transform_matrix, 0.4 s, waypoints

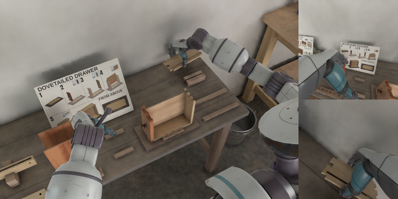R 977 -185 89, 2 0 -100, 99 15 2, 84, tips 21 5 153, 30 109 155, 6 109 154. L 589 413 349, 21 -46 -86, -87 -49 5, 109, tips 21 7 153, 30 -123 155, 6 -123 154. Base. Camera -43 493 1266, 56 -26 -79, -46 -89 -3
right matrix: -0.150 0.988 0.024 0.977 0.989 0.150 0.000 -0.185 -0.004 0.024 -1.000 0.089; gripper: 0.084; thumb: 0.021 0.005 0.153; index: 0.030 0.109 0.155; middle: 0.006 0.109 0.154
left matrix: 0.445 -0.871 0.208 0.589 -0.741 -0.489 -0.461 0.413 0.503 0.051 -0.863 0.349; gripper: 0.109; thumb: 0.021 0.007 0.153; index: 0.030 -0.123 0.155; middle: 0.006 -0.123 0.154
base: 0.000 0.000 0.000

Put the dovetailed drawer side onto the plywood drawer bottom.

right matrix: -0.237 0.952 0.196 0.942 0.971 0.237 0.020 -0.184 -0.028 0.196 -0.980 0.119; gripper: 0.069; thumb: 0.021 0.038 0.151; index: 0.030 0.089 0.154; middle: 0.006 0.097 0.152
left matrix: 0.441 -0.891 0.110 0.602 -0.738 -0.430 -0.520 0.356 0.510 0.148 -0.847 0.363; index: 0.030 -0.122 0.155
base: 0.001 -0.001 -0.001
